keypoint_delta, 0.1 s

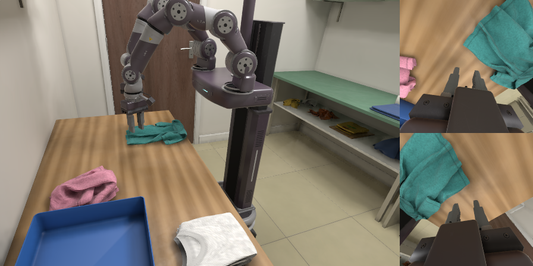R -304 442 1112, 1 100 2, -98 1 17, 34. L -238 443 891, 2 100 -1, 67 0 75, 34. Base. Camera 1326, 2 45 89, 100 -5 0

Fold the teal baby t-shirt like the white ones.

R498508492495500504503500490 L492508508499500496489499506 B500500500
